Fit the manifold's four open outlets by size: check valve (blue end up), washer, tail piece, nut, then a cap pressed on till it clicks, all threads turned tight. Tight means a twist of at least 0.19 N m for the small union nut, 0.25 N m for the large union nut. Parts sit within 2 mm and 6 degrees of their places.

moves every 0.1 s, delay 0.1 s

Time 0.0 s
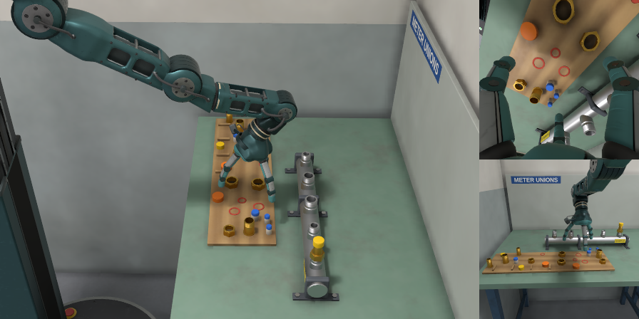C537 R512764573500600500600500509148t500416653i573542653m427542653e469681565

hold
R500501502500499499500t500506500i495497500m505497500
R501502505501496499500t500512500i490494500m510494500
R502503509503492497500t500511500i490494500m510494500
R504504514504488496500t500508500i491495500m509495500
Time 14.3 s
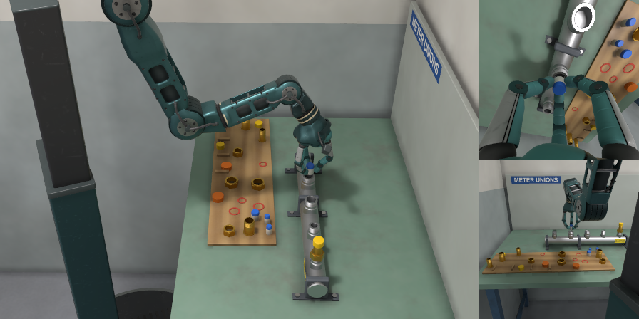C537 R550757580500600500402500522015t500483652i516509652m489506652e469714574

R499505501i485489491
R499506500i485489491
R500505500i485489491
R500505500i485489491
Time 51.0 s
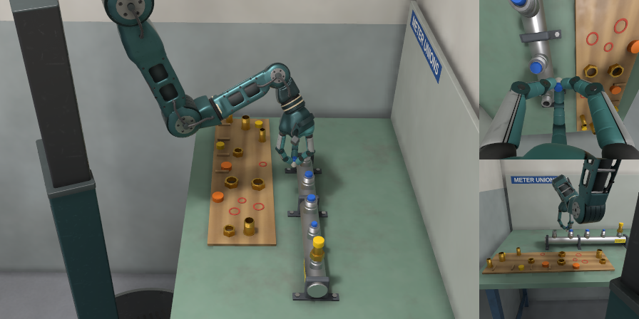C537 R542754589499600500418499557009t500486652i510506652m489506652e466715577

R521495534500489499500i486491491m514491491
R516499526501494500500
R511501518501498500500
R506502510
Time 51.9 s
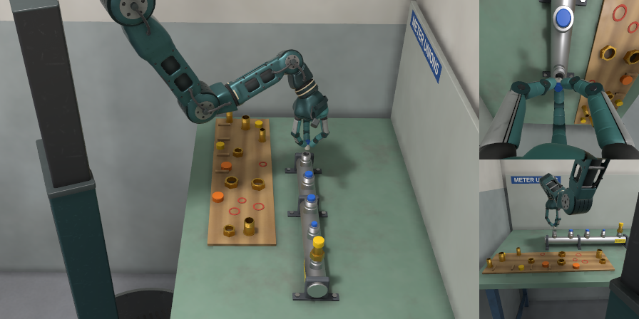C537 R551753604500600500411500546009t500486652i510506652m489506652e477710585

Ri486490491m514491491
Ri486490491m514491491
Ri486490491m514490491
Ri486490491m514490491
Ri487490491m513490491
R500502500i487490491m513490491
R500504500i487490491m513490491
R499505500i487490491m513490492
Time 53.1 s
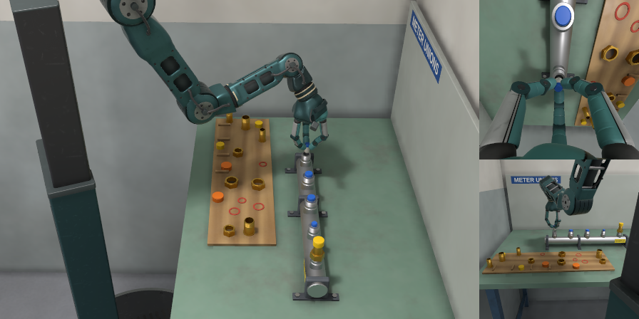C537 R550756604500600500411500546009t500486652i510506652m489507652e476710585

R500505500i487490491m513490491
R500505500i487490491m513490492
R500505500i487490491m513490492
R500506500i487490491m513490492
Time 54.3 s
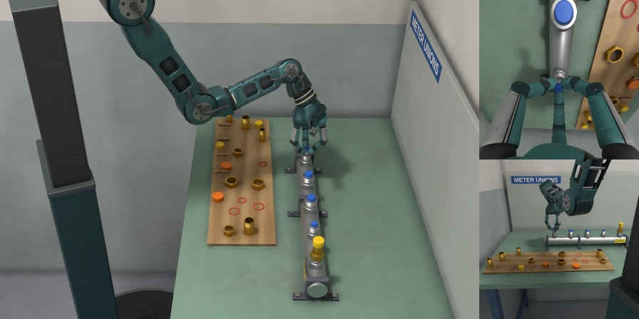C537 R550760605500600500411500546009t500486651i510506651m489506651e475710585

R499502500i487489491m513490492
R499500500t500509496i490492494m510492495
R500500500t500503498i497497498m503497498
Rt500499500i501500500m500500499
R499500500t500499500m499500500
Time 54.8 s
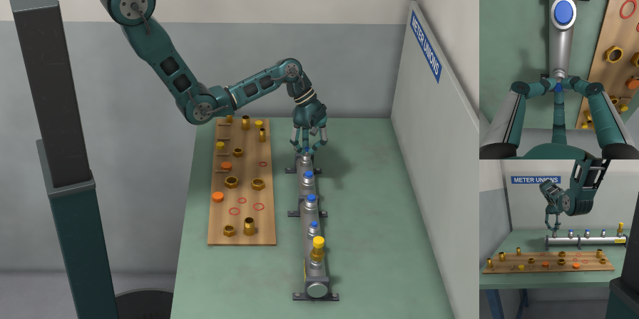C537 R550759605500600500411500546010t500486651i511506651m489507652e475710585

Rt500499500i501501500m499501500
hold
R500499500
R500494500
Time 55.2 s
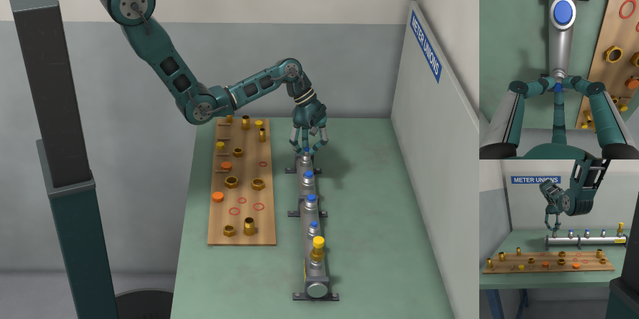C537 R550759605500600500411500546014t500483652i512507652m487508652e475710585

R501489500
R501486499t500500499
R501488499i501501500m499500500
R501493500t500499500i502501500m498501500
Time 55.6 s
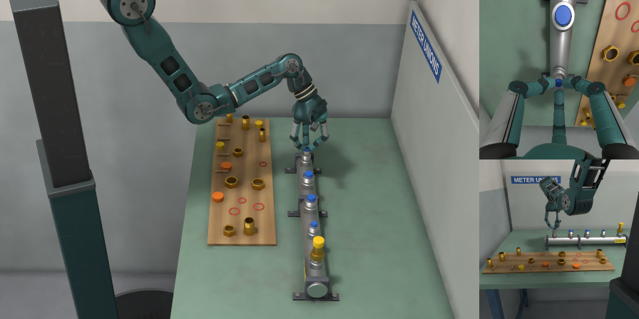C537 R551755604500600500411500546014t500484651i512507652m487508652e476710585

R501497500t500499501i503502500
Ri502501501m498501501
Rt500500501i499499501m501499501
Rt500504501i497498501m503498501
Ri496498500m504497500
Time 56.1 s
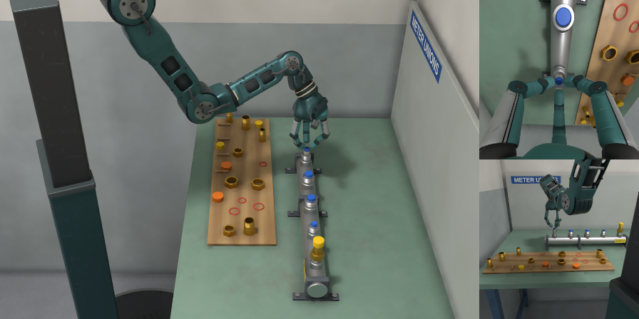C537 R551754604500600500411500546018t500482652i515509652m485509653e476710585

Rt500505500i495497500m505497500
Rt500506500i495497500m505497500
Rt500505500i495497500m505497500
Rt500505500i495497500m505497500
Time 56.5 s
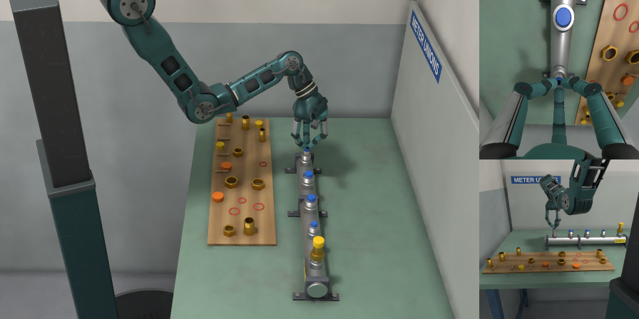C537 R551754604500600500411500546006t500489653i510506653m490506653e476710585

Rt500502499i498499499m502499499
R500501500t500506497i493496496m507496496
R500505500t500505497
R500509500t500505498i494497497
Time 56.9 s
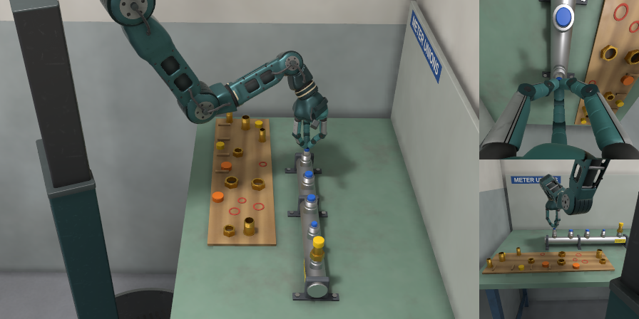C537 R551754604500600500411500546000t500492652i507504653m493504653e476710585

R500511500m506497497
R499512500
R499514499
R500514499
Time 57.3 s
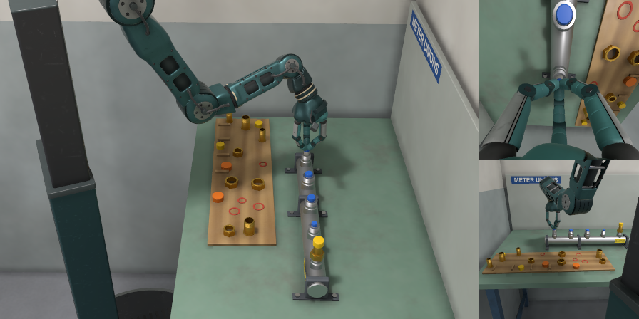C537 R551756605500600501411500546000t500492653i507504653m494504652e476710585

R500514499
R500512500t500504498
Rm504498498
hold
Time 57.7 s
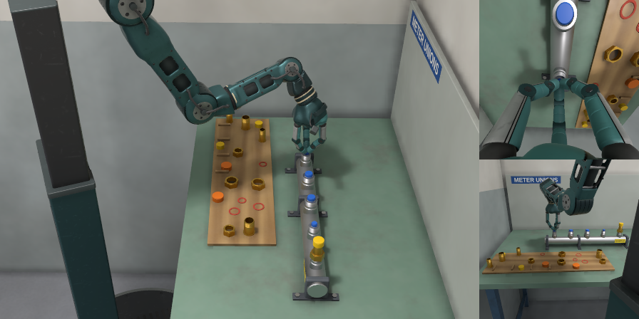C537 R551758604500600501411500546000t500492653i507504653m494503652e476710585

hold
R500506500t500503498
R500502500t500505497i491495495m506496497
R500495500t500506497m507496497
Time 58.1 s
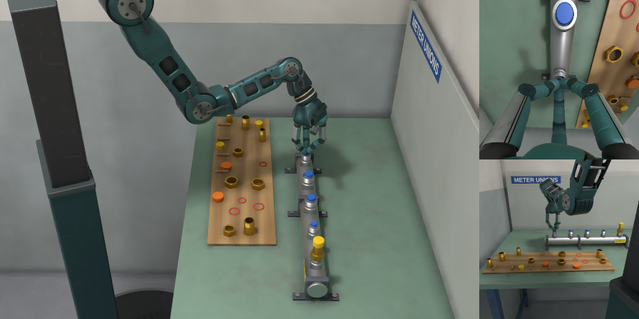C537 R551758604500600501411500546000t500492652i508504653m494503651e476710585

R500489500
R499487500t500507497i491495495m509495496
R499490500t500508497i490494495m510494495
Rt500509496i489493494m511494494
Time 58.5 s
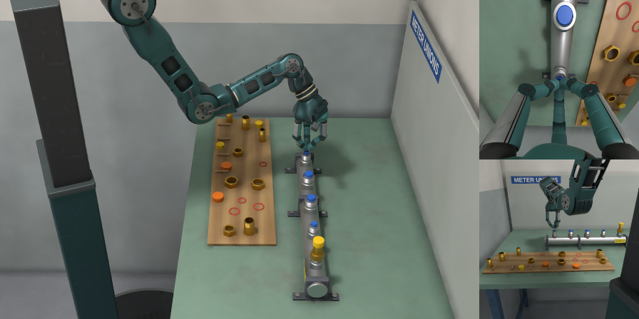C537 R551755604500600500411500546000t500492652i507504653m494504652e476710585

R501498500i488493492m512493492
Rt500504498i494497497m505497497
Rt500503498i495497497
Rt500503498i495497497m504498498
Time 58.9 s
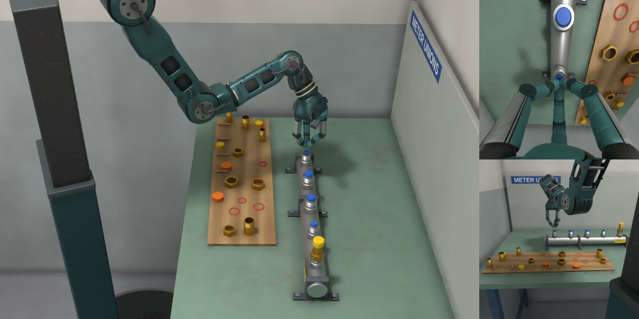C537 R551754604500600500411500546000t500493653i507504653m494504653e477710585

Rt500492502i505503501m494503502
Rt500472507i524514507m476514507
Rt500442505i550529505m453527505
Rt500443500i552530500m448530500
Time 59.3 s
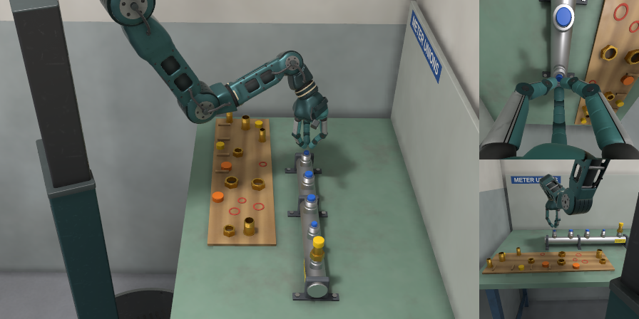C537 R551754604500600500411500546006t500487654i509505654m491505654e477710585

Rt500460495i537521495m462522496
Rt500478494i524514493m475515493
Rt500487496
Rt500493497i507504497
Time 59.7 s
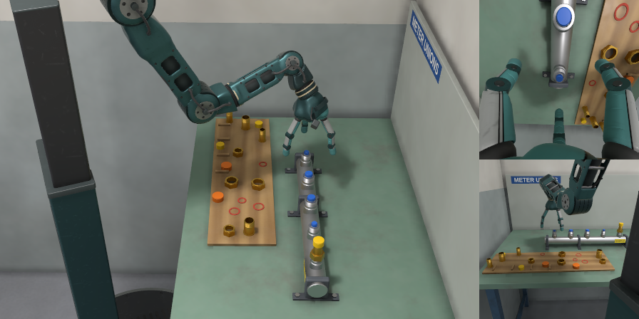C537 R551754604500600500411500546137t500422655i566538656m434538656e477710585

hold
Rt500506499i498499499m501499499
R499499501t500514500i493496500m507496500
R497497502t500513500i490495500m510494500
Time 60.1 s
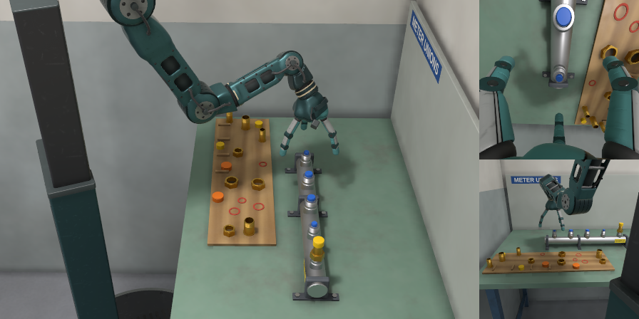C537 R551754604500600500411500546148t500417652i572542653m428542653e477710585

R493496503t500509500i491495500m509495500
R490495505t500505500i491495499m509495499
R487495508t500504500i491495499m509495499
R483496510t500504500i491495500m509495500
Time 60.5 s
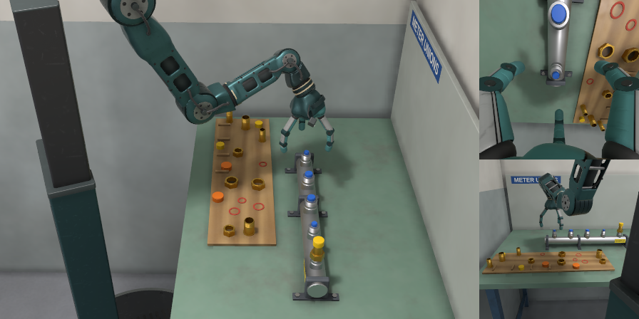C537 R548752606500600500411500546121t500431653i560535653m440534653e475710586

R480498512t500506500i490494500m510494500
R477500513t500507500i489494500m511494500
R475504515t500508500i490494500m510494500
R474507515t500508500i490494499m510494498
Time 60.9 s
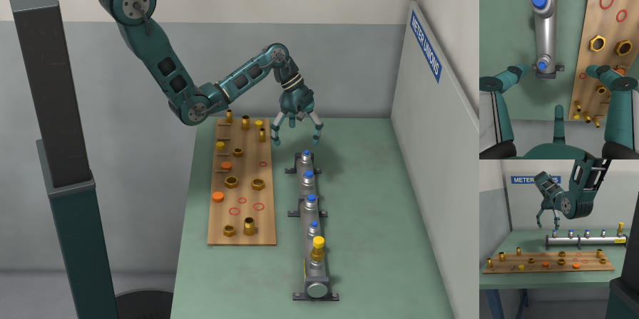C537 R540751610500600500411500546098t500438653i548528653m453527652e470712586

R475512514t500508500i490494494m510494493
R476516514t500508500i490494490m510494490
R479520512t500509500i489494486m511494487
R482523511t500512494i490494490m510494491
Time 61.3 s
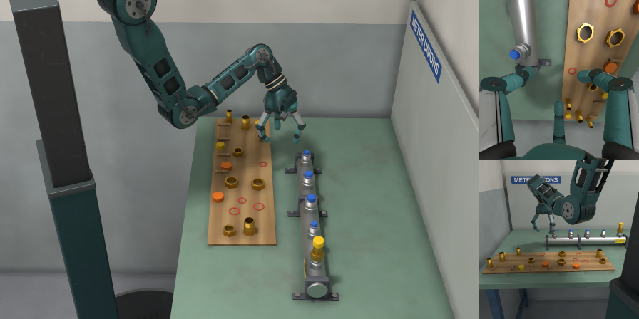C537 R531755616500600500411500546073t500447653i536521649m465520648e463714586

R485526509t500512489i491495494m508495494
R488527507t500511486i498499498m502499498
R491527505t500511489i497498499m503498499
R494525504t500509495m502499500
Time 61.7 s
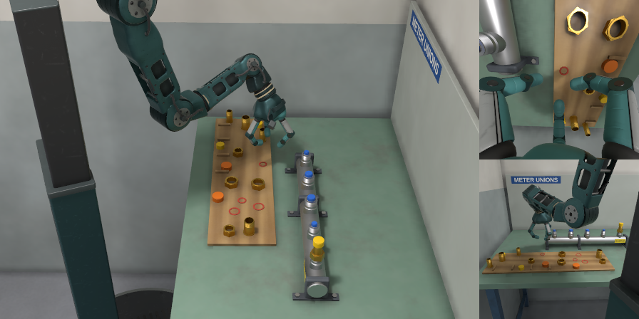C537 R523766620500600500411500546044t500464642i524514637m476514636e459716585

R496523502t500506499i499500500m501500500
R497520501t500496504i497498499m503498499
R498516501t500494502i499500500m501500500
R498513501t500502498
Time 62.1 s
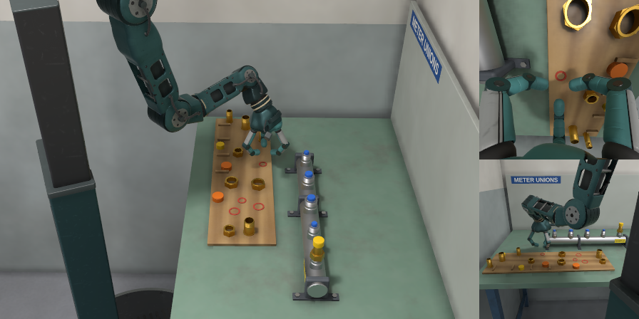C537 R521776621500600500411500546036t500471638i522513636m478513636e458716584

R499509501t500506497
R500506500
R501504500
R500504500
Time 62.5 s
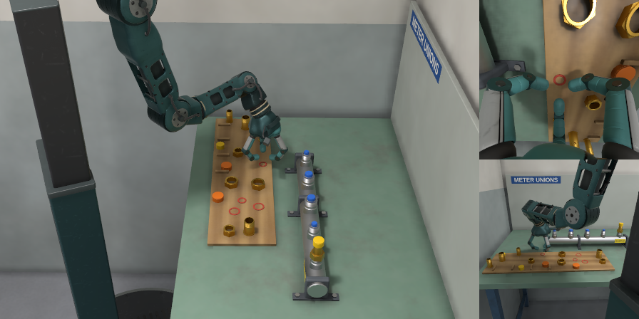C537 R521780622500600500411500546034t500474637i521512636m479512636e458716584

hold
hold
hold
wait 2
R500504500
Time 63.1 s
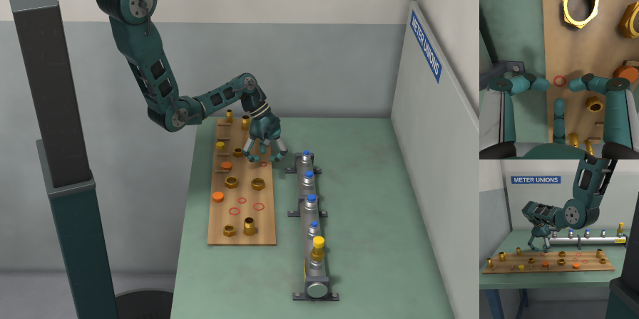C537 R521781622500600500411500546033t500474637i521512636m479512636e458716585

R500508499
R499512499500500499500
R499513500
R499511500
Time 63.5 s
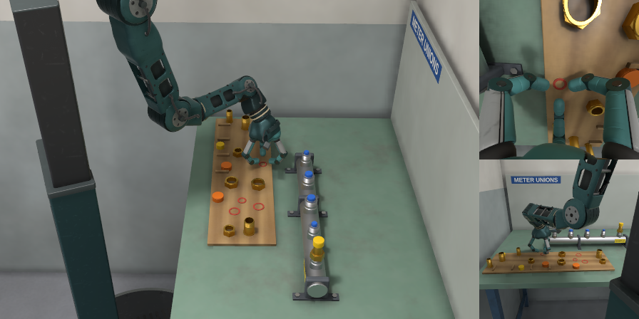C537 R521784622500600500411500546033t500474637i521512636m479512636e458716585

R500507500
R500504500
hold
hold
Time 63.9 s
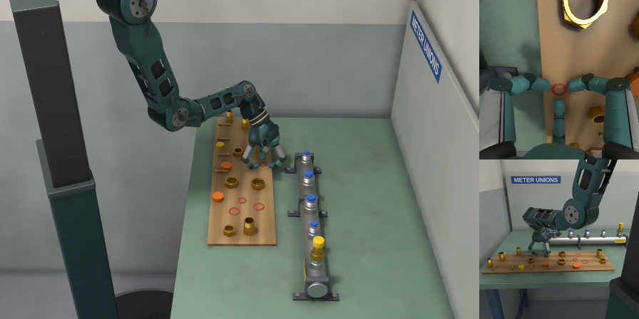C537 R520787621501600500411500546033t500474636i521512636m479512636e458716585

Rt500502500i498499500m502499500
Rt500504500i496498500m504498500
Rt500504500
Rt500504500i496498500m504498500
Rt500503501i496498501m504498501
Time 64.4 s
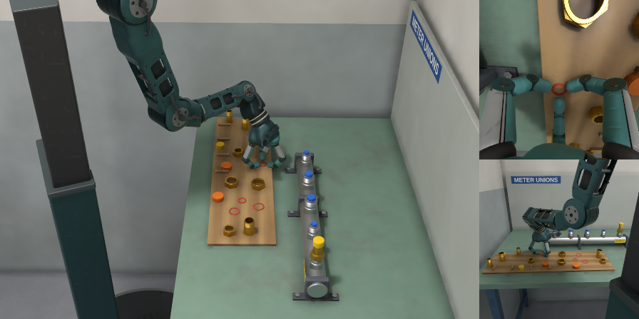C537 R521787622501600500411500546026t500478636i519511636m482511636e458716585

Rt500503501m504498501
Rt500504500i496498500m504498500
Rt500504500i496498500m502499500
Rt500501498i497499498m503498498
Rt500502497i495497496m505497496
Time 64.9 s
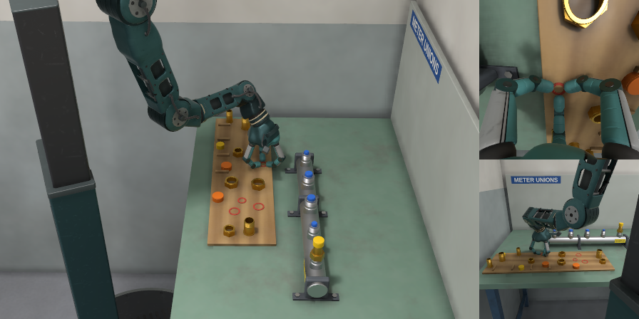C537 R521787622501600500411501546019t500481637i515509637m485509637e458716585

hold
hold
hold
R500497500
R500493500
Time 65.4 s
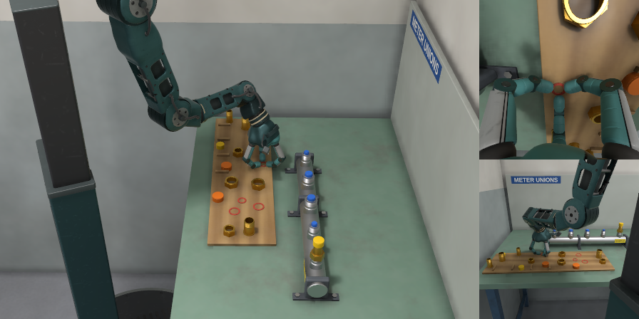C537 R521787622501600500411500546019t500481636i515509636m485509636e458716585

R501486499
R502480498
R507470496
R512462493
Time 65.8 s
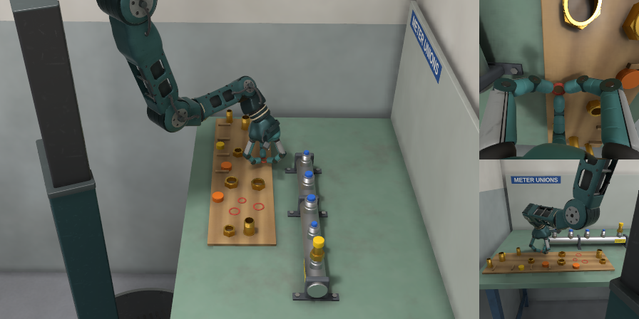C537 R521782621501600500411500546019t500481636i515509636m485509636e457716584

R521457488
R529457483
R537462479
R541470477
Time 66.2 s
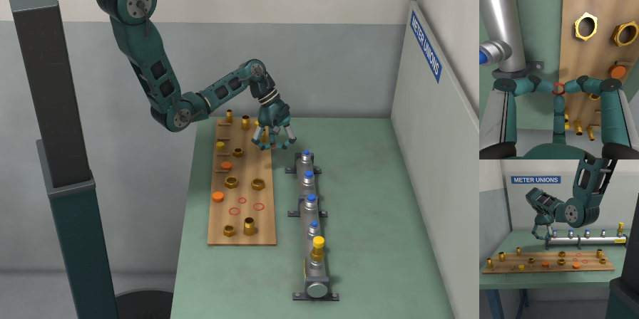C537 R527768618501600501411500546019t500481636i515509636m485509636e461715584

R541481477
R537491479499499500500
R528501484
R519507490
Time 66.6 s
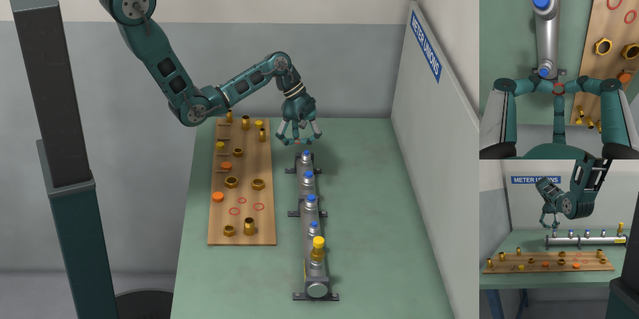C537 R545757607500600500411500546019t500481636i515509636m485509636e472711585

R509508495
R503506498
hold
R500501500
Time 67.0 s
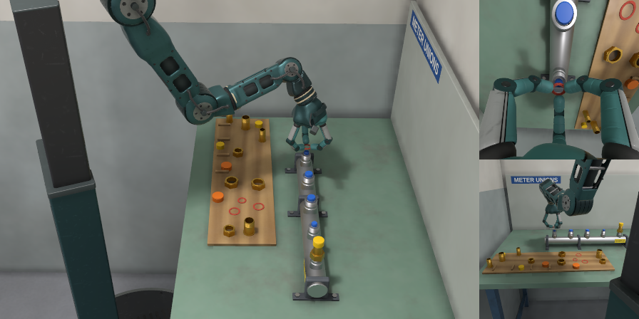C537 R551759605500600500411500545019t500481636i515509636m485509636e475710585

hold
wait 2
R500501500
R500503500
R499505500
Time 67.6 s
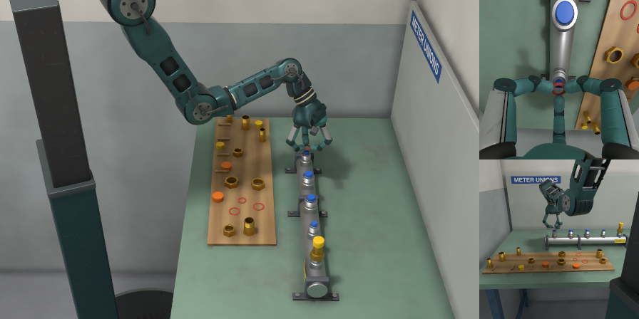C537 R551759605500600500411500545019t500481636i515509636m485509636e475710585

R499505500
R500505500
R500505500
R500506500
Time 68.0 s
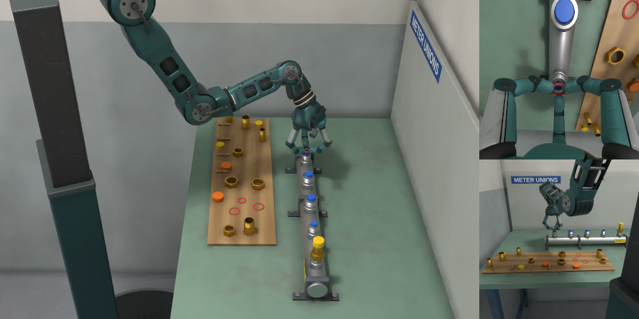C537 R550761605500600500411500545019t500481636i515509636m485509636e475710585

R500506500
R500505500t500502500
R500505500
R500504500
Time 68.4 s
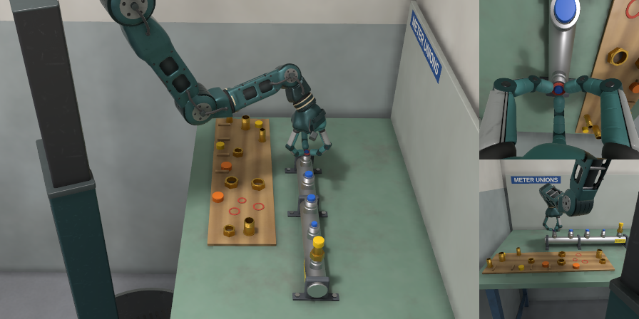C537 R550764605500600500411500545019t500481636i515509636m485509636e475710585

hold
hold
Rt500501499i498499498m502498498
Rt500500499i499500500m501500500
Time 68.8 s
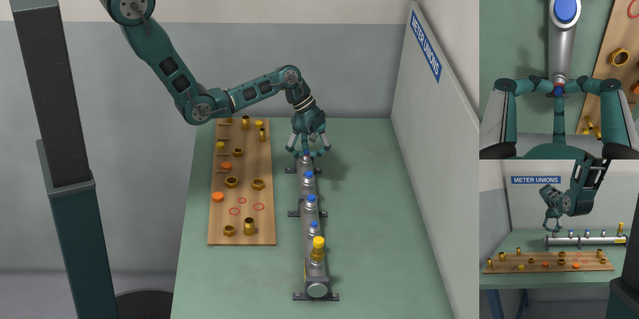C537 R550765605500600500411501545019t500481637i515509636m485509636e475710585

Rt500499500i501501500m499501500
Rt500498500i502501500m498501500
Rt500497500i503502500m497502500
Rt500497500i503502500m497502500
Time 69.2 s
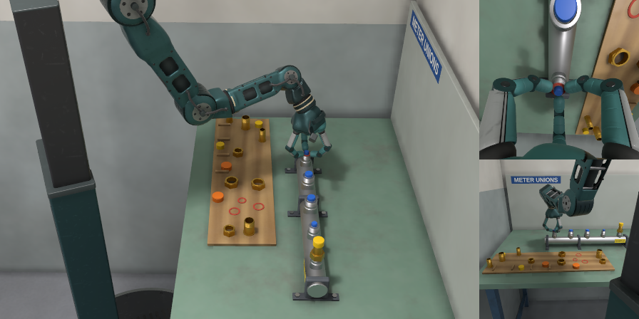C537 R550765605500600500411500545022t500479637i516509636m484509636e475710585

Rt500497500i504502500m496503500
hold
hold
hold
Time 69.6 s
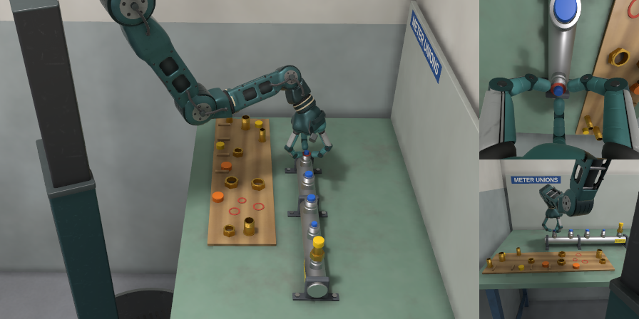C537 R550765605500600500411500545030t500476636i520511636m480512636e475710585

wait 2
R499495499t500495500i505503500m496502500
R497490498500501500500
R488489491500505500500
R478493484500509500500t500499500i501501500
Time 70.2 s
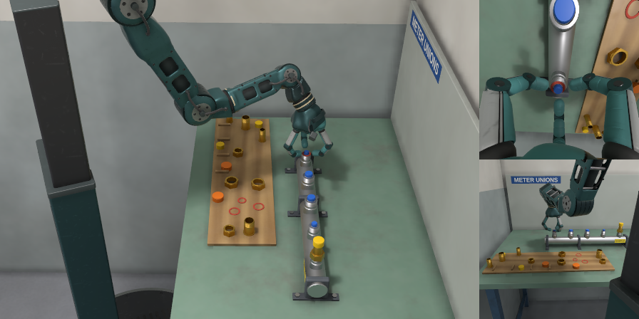C537 R550763604501600500411501546036t500473636i523513636m477513636e474711585

R471500479500513500500
R468505477500516500500
R468509477500518501500
R470511479500519501500
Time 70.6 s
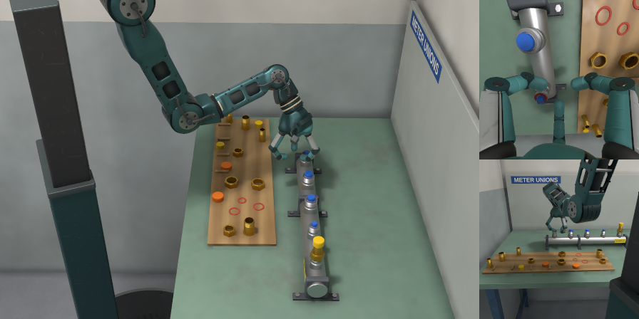C537 R541762598501600500418501558041t500471636i525514636m475514636e465715580

R472512480500519501500
R473513480500519500500
R473513480500518500500
R473513480499518500500
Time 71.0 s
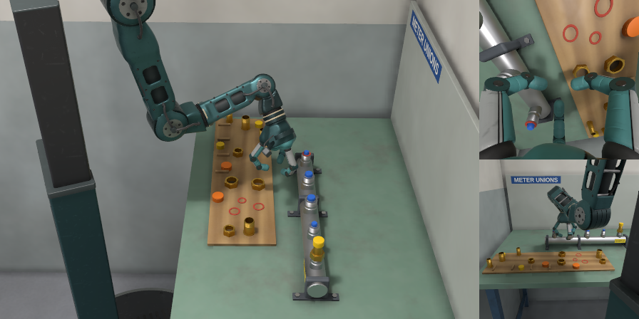C537 R527767588501600500440500580041t500471636i525514636m475514636e456717576

R473514480499519501500
R472515480500519501500
R471515480500518500500
R471515479500517500500
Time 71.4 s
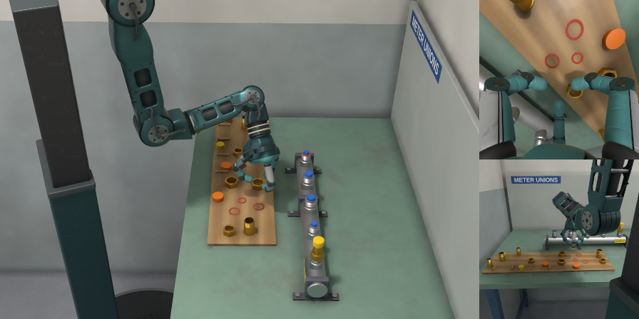C537 R516773579500600500463500593041t500471636i525514636m475514636e448718572

R472515479500516500500
R474513481500513500500
R479511485500508501500
R485508489
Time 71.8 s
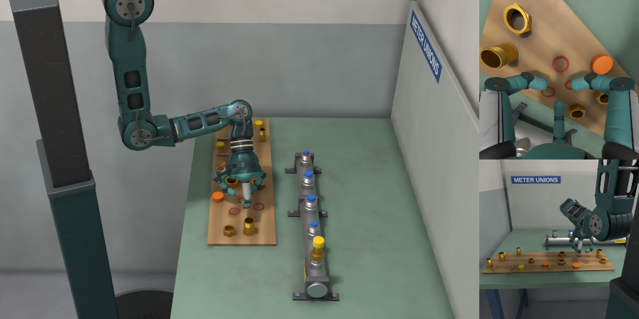C537 R504779571501600500485500599041t500471636i525514636m475514636e438719568

R491506494
R495504497
hold
hold
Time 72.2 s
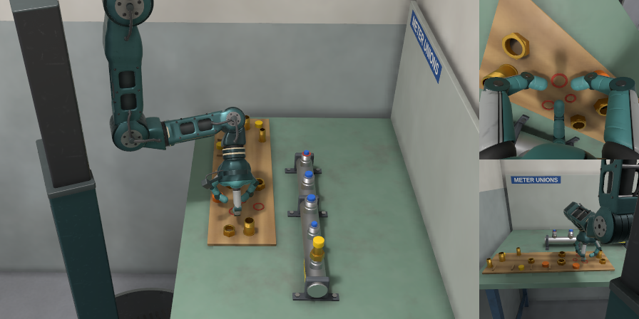C537 R500781568500600500488500599041t500471636i525514636m475514636e434718567

hold
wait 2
R500504500
R500508500
R500511501
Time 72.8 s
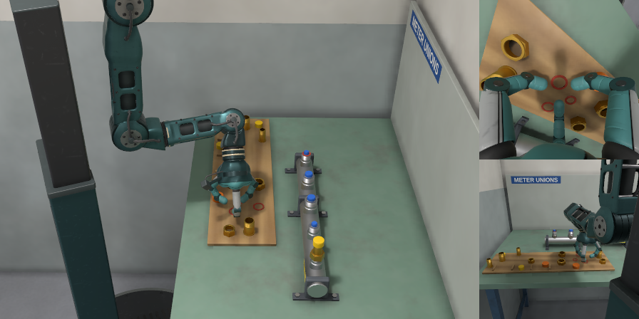C537 R500783567500600500488500599041t500471636i525514636m475514636e434718567

R500512501
R500511500
R500507500
R500503500
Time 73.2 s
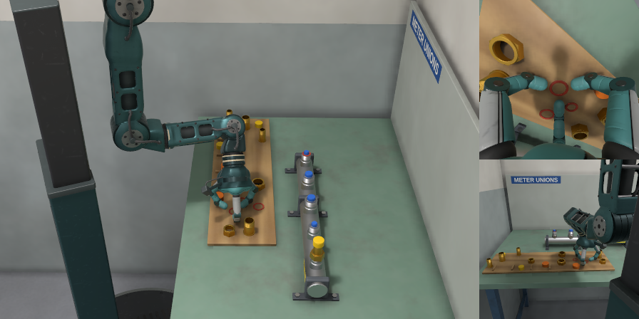C537 R500787568500600500488500599041t500471636i525514636m475514636e435718567

hold
R500501500t500503500i498499500m502499500
Rt500506500i496498500m504498500
hold
Ri496498500m504498500
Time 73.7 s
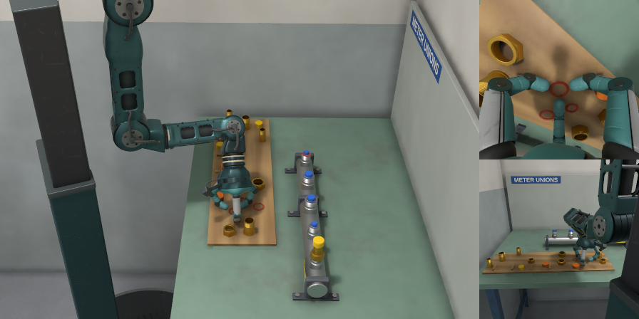C537 R500787568500600500488500599034t500475636i523513636m478513636e435718567

Rt500502500i496498500m504498500
Rt500502500i496498500m504498500
Rt500503500i496498500m504498500
Rt500503501i496498501m504498501
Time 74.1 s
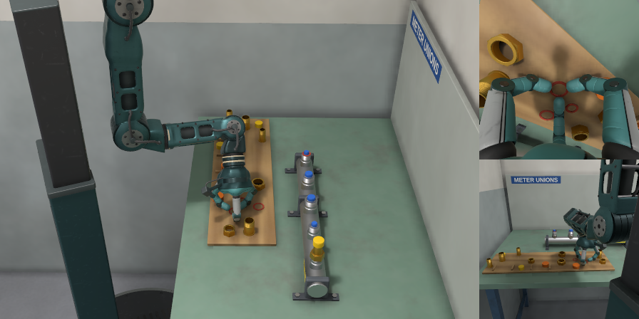C537 R500787568500600500488500599026t500478636i519511636m482510636e435718567

Rt500500499i498499499m502499499
Rt500502498i496498497m504498497
hold
hold
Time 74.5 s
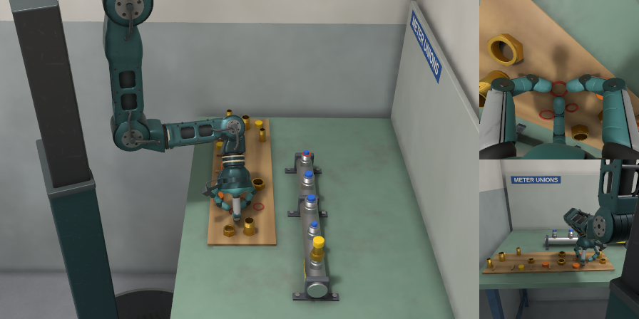C537 R500787568500600500488500599026t500478636i519511636m482510636e435718567

R500497500
R500493500
R502486499500499500500
R505481498500498500500
